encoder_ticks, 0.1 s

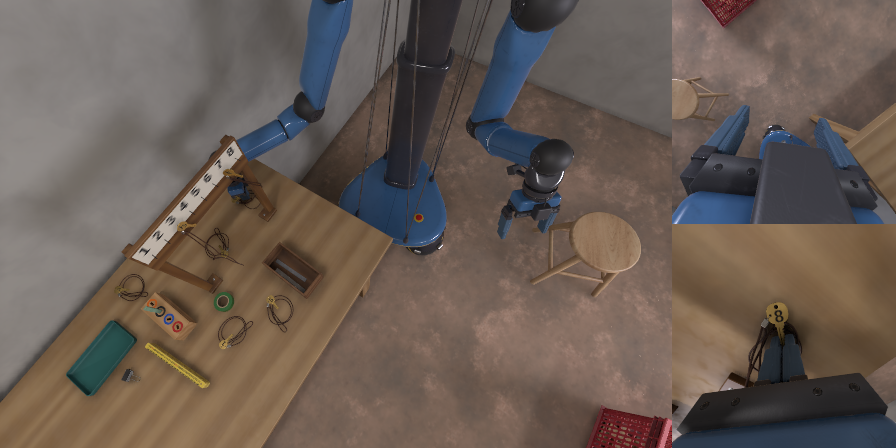R joints 42 14 75 0 -89 -163, 407 -511 15, 1 0 -100, -86 -51 -1, 7. L joints 25 -4 140 0 -113 0, 394 362 256, 35 16 -92, 42 -91 0, 94. Torso joints 760. Base. Camera 810 57 1102, -33 -18 -93, -30 95 -8
2528,2204,2907,2050,1037,196,7,2333,2004,3640,2048,759,2047,94,760,0,0,2048

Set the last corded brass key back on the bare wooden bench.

2528,2204,2913,2050,1031,222,0,2333,2004,3640,2049,759,2047,94,760,0,0,2048
